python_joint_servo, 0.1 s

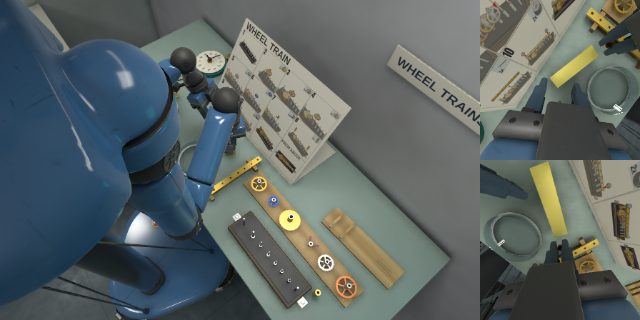R joints -18 -6 120 0 -114 -34, 369 -124 81, 0 0 -100, 79 -61 0, 10. L joints -22 2 108 20 -97 -53, 430 -12 83, 7 -39 -92, -98 -18 0, 50. Torso joints 758. Base. Camera -9 -484 955, 36 30 -88, 63 -78 -1
right.servo_j([-0.318, -0.100, 2.096, -0.002, -1.994, -0.595])
right.gripper.move(0.010)
left.servo_j([-0.381, 0.038, 1.889, 0.353, -1.688, -0.928])
left.gripper.move(0.050)
torso.move(0.758)
base.move(0.000, 0.000, 0.000)

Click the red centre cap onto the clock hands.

right.servo_j([-0.320, -0.099, 2.095, -0.003, -1.995, -0.594])
right.gripper.move(0.000)
left.servo_j([-0.380, 0.038, 1.889, 0.354, -1.688, -0.929])
base.move(0.015, 0.049, -0.024)
